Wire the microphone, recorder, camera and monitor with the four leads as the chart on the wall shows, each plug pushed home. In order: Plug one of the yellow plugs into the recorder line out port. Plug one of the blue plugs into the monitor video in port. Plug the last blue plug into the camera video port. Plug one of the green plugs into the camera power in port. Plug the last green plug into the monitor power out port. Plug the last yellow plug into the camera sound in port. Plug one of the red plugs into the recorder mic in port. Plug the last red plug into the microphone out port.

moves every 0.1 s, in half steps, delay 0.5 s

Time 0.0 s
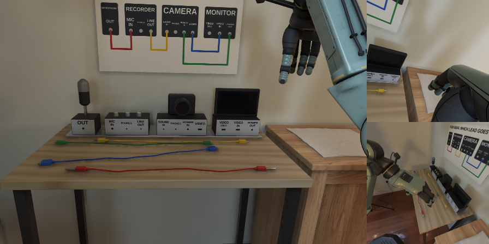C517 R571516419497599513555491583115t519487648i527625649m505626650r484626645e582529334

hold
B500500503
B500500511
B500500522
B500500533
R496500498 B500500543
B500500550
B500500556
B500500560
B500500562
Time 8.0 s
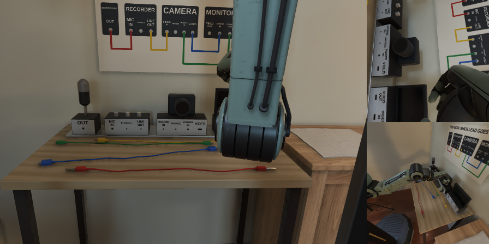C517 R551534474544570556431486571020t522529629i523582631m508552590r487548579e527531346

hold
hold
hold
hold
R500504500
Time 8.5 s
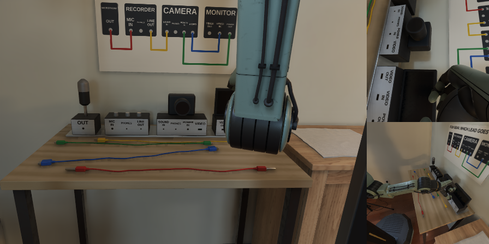C517 R561544482545564562426489566019t522530629i523583630m508552590r487548579e532529351

R500514500e500514500
R500528500499500498500e500530500
R500540500e500540500
R498546501e499542498
R500550500e500542497
R500544500e500542497
R500540500e500542500
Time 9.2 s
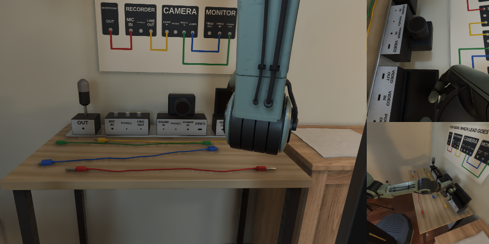C517 R561546482545564562426489566019t522530629i523583630m508552590r487548579e532530351

R500542500e499542498
R500542500e499542498
R500540500e499542498
R500538500e500542500
R500540500e500542500
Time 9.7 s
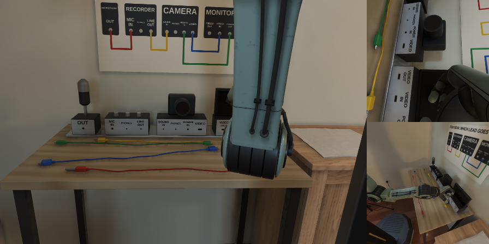C517 R561559482546564561426489566019t522530629i523583630m508552590r487548579e532542350

R500542500e499542498
R499540498e499542498
R499540498e500542500
R500534500e501542502
R500522500e501532502
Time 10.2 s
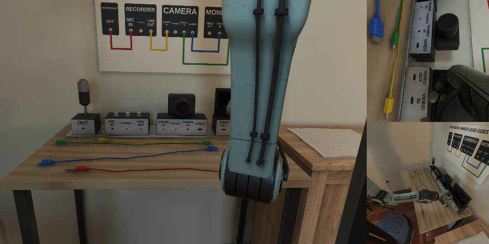C517 R561570482546564561426489566019t522530629i523583630m508552590r487548579e532553351

hold
hold
hold
hold
hold
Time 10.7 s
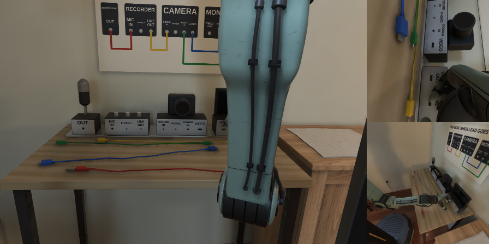C517 R561581482546564561426489566019t522530629i523583630m508552590r487548579e532565351

R500508497500506500500i500499500
R499514496500512500500t500503499i500497499m500500498r500501499
R497520497501512502500t500500499i500499500m500500499r500501500
R497524497501510502500t500501500r500500501
R497524497500506500500m500500501
R499518498t500500501
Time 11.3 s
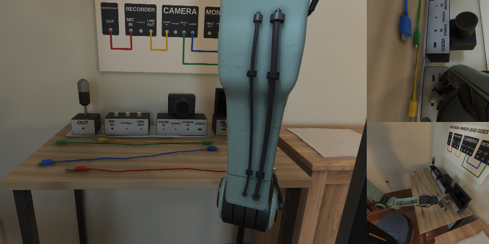C517 R561582482546564561426489567019t522530629i523583630m508552590r487548579e531567350

R500510500
hold
hold
Rt500503500i500497500
Rt501505500i501495500
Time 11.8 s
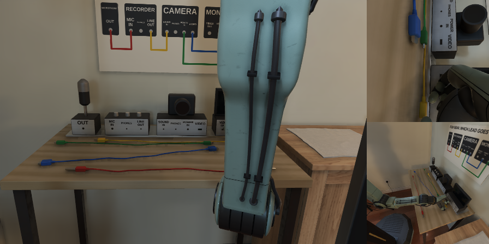C517 R561588481551564557432489573016t522531628i523581630m508552589r487548580e529568348

hold
Rt501503500i501495500
Ri500495500
Ri500495500
Rt500502500i500495500
Rt501503500i501495500
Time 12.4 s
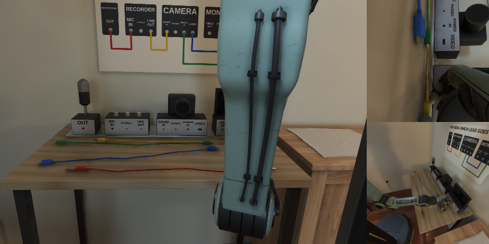C517 R561589481551564557432489573012t521535629i523578630m508552589r487548580e529568348

Rt501499500i501495500
Rt501501499i500499499r500500499
Rt501505497i500496497m500500497r500500497
Ri501496497
Rt500501500i500499500m500500499r500499500
